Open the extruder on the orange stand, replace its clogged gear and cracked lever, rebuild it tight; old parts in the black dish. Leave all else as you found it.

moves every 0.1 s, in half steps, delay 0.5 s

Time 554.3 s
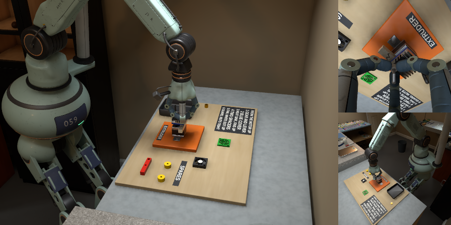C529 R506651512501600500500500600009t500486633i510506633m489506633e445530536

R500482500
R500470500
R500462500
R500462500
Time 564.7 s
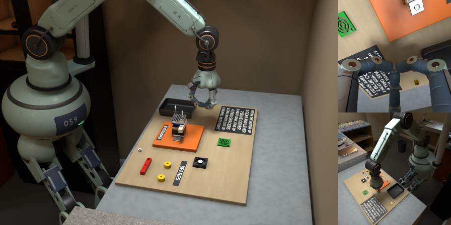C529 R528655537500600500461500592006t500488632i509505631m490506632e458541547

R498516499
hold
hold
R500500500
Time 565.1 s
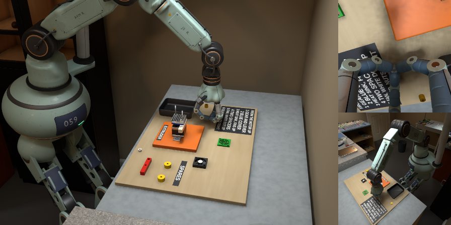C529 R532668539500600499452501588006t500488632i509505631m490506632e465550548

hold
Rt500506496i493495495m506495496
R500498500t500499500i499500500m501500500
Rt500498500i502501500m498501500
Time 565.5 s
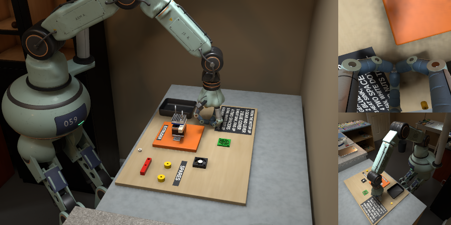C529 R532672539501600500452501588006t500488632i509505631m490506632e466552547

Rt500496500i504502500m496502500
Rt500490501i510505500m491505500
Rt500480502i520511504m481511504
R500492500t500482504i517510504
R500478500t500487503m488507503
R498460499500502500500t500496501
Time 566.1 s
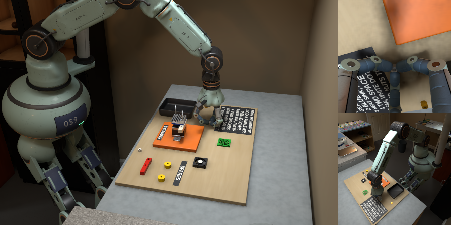C529 R532672539501600500452501588009t500487632i510506632m489506632e466552547

R495442497500510500500t500499500
R486430489501518498500t500501499
R475422480501526498500m501500500
R464422470502532501500t500500501
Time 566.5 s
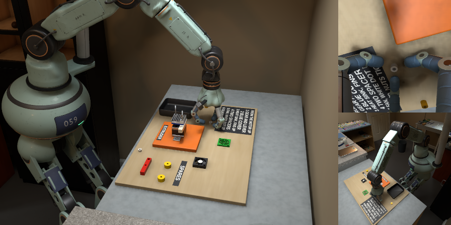C529 R532671539501600500452501588045t500469635i526515635m474515635e465552547

R456434468502534501500
R456442465502536501500t500500501
R452448463502536501500
R449458461502534501500
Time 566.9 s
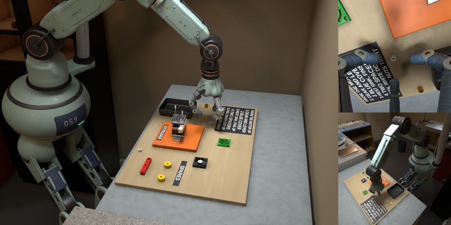C529 R531661539501600500457501590054t500465636i530517636m469518636e461544547

R447466460503532502500
R444472458503534502500
R446484459502532501500
R456500465502528501500
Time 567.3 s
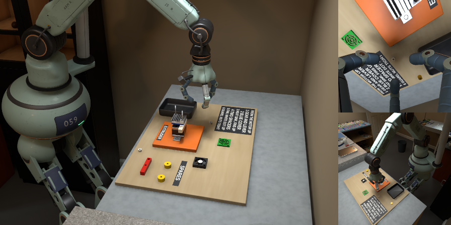C529 R521644531502600501483500599054t500465636i531517636m470518636e450532545

R473516478502518501500
R489516488499510502500
R495510497
hold
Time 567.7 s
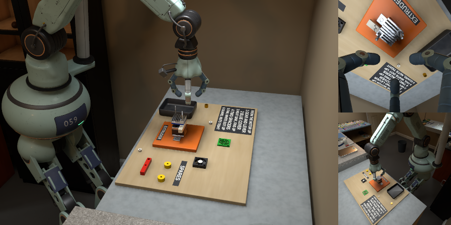C529 R510636522502600502509497600054t500465636i531517636m470518636e440524542

R500500500500500500500
hold
R502508501
R502522501
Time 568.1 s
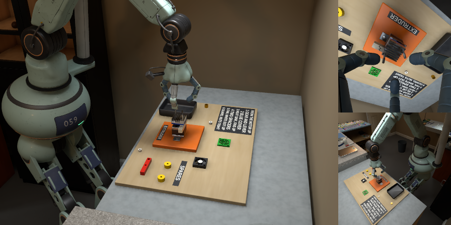C529 R503637517502600503525497597054t500465636i531517636m470518636e437522540

R501536498
R501546498
R500544500501502498500
R499536502
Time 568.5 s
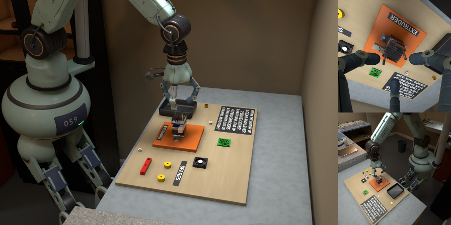C529 R503638517502600503525497597054t500465636i531517636m470518636e437523540

R500526500500500500500
R500524500
R500516500
hold
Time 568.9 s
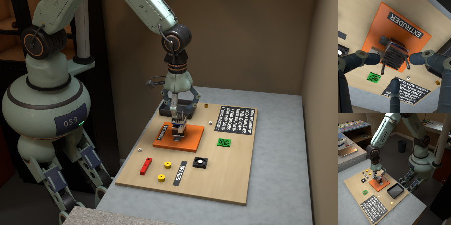C529 R503646517502600503525497597054t500465636i531517636m470518636e440526539

hold
hold
Rt500512496i489494497m510494497
hold
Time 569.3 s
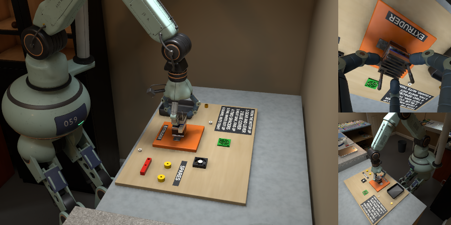C529 R503652517502600503525496597054t500465636i531517636m470518636e443529537

Ri494497498m505497498
Rt500495501i499500499m501500499
Rt500500499i492496496m508496496
Rt500507496i485492492m515492492
R500496500t500510495i484491491m516491491
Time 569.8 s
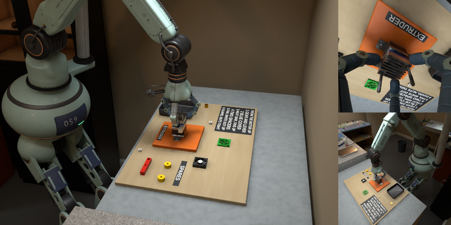C529 R503653517502600503525496597049t500468636i529516635m472517635e444529537

R500490500t500508497
R500480500t500506498i484494492m516494492
R500470500i483495492
R500464500
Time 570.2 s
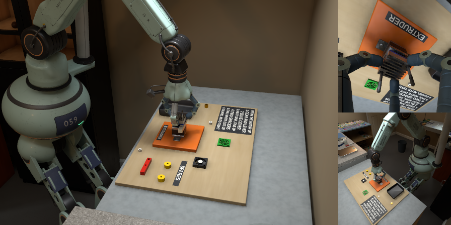C529 R503653517502600503525496597045t500470634i527515635m473515635e444529537

R500460500m517496493
R500460500
R500466500i483496492m517497492
R503476499
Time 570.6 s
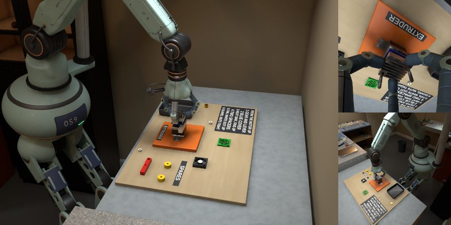C529 R503651517502600503525496597040t500474633i527512634m473512634e443528538

Rm518496492
R500498500i482496492
Rm518497492
hold
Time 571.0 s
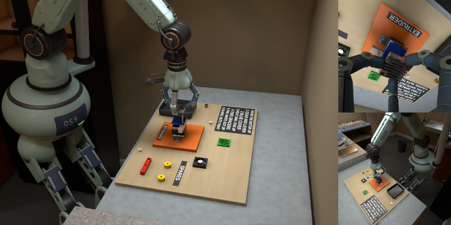C529 R503642517502600503525496597040t500475633i527512634m473512634e439524539

R504494498t500504498
R510482492
R524482480i481497491m518497491
R547490463503500499500t500503499
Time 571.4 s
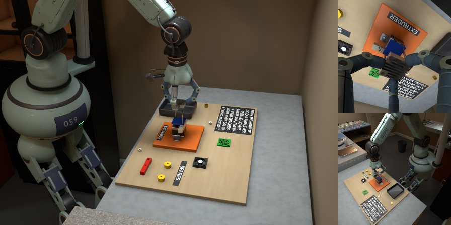C529 R503639517502600503525496597040t500475633i527512634m473512634e437523540

R565508449m519497491
R572528442503500499500
R572544442504500498500
R570556445
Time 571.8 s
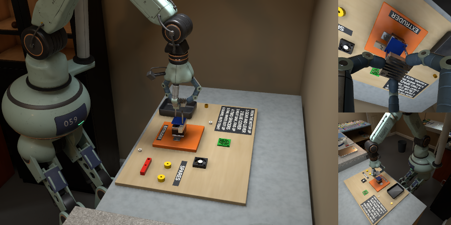C529 R505636516502600503525496597040t500475633i527512634m474513634e437523540

R564566451502500497500i480497491
R556576457t500502499i480497490
R543582466
R528580478501500498500
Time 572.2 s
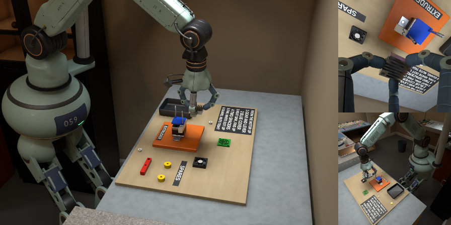C529 R517638506502600505525494597040t500475633i527513634m474513634e446533534

R516568489m520497490
R508550495
R501534498499500497500
R500524500
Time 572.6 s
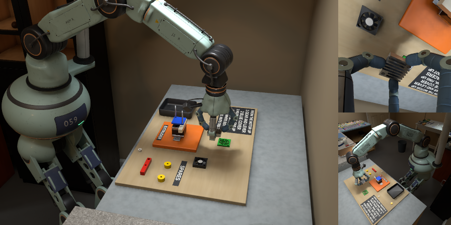C529 R532655494503600508525492596040t500475633i527513634m473513634e458554526

R500516500t500501499
Ri480498490m520498490
R500502500t500501500
hold
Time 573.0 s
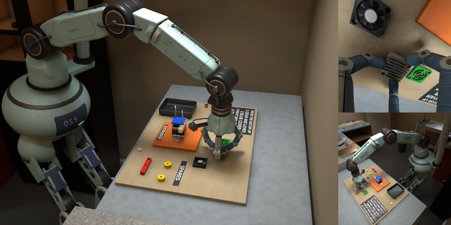C529 R535668492503600508525491596040t500475633i527513634m474513634e463568523

Rm520498491
Rt500501499i490498496m510498496
R500500500t500500499i499500500m501500500
Rt500498500i502501500m498501500
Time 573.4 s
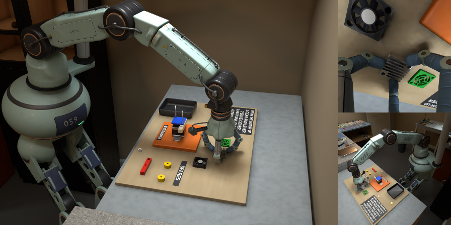C529 R535671492504600508525491596040t500475633i527513634m474513634e464569522

Rt500496500i504502500m496502500
R500492500t500492503i506504503m494504503
R500478500t500493504i504504503m496504503
R497460501t500495503i500503502m499503502
R495442504t500498501i498501500m501501500
R485430512m502500499
R472420522497500501500
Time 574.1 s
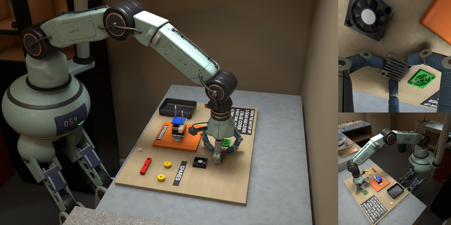C529 R535671492504600508525491596047t500472633i530514634m471514634e464569522

R461420532
R451424540499500502500
R443432545498500503500
R438440549498500503500
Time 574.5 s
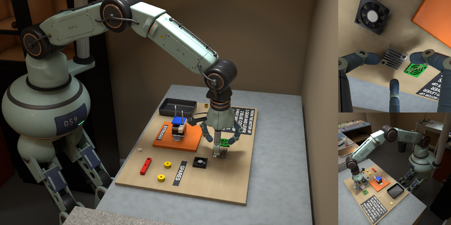C529 R534660492504600508525491596055t500465637i531518637m468518637e462564523

R435450551498500503500
R433464554498500503500
R435478551
R446498541499500502500
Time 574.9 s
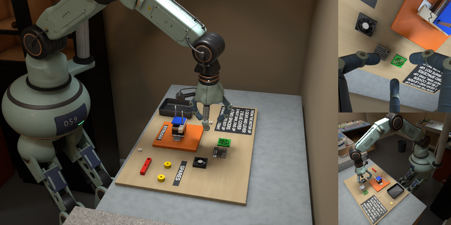C529 R525644500504600506525493597054t500465636i531517637m469518636e454544529

R462514530
R479524518
R490522508
hold
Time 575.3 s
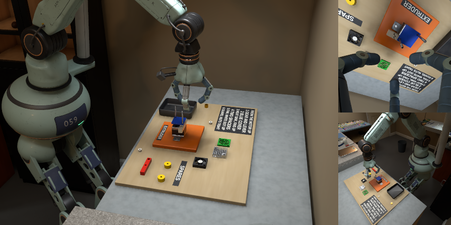C529 R510634511503600504525496597054t500465636i531517637m470518636e442527537

R500502500499500502500
hold
hold
R498516499
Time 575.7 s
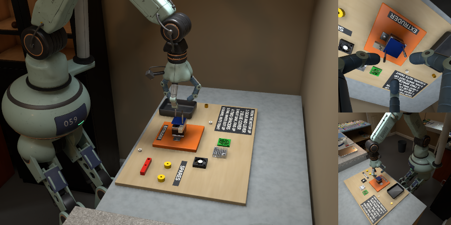C529 R503637517502600503526496597054t500465636i531517637m470518636e436522540

R498534499
R501548498
R501554498
R500546500
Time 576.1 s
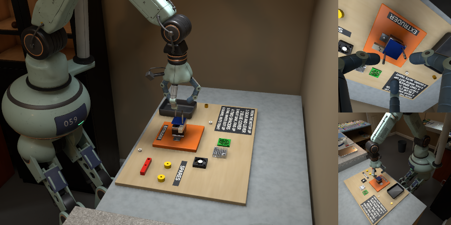C529 R503638517502600503526497597054t500465636i531517637m470518636e437523540

R500536500
R500526500
R500520500
R499512502
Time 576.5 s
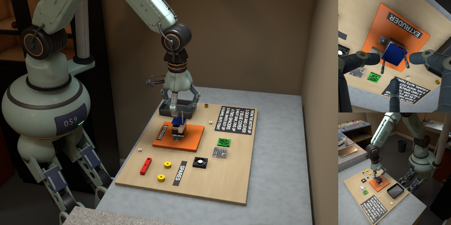C529 R503646517501600503526497597054t500465636i531517637m470518636e440525539

hold
R500500500
hold
Rt500503498i495497496m505497497
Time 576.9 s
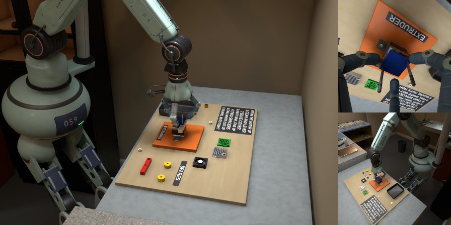C529 R503653517502600503526497597054t500465636i531517637m470518636e444529537

Rt500511496i489494496m511494496
Rm510494497
Rt500507498i500501500m499501500
Rt500494502i499501499m501501499
Rt500498501i492496495m508497495
Rt500505498i486492492m514492492
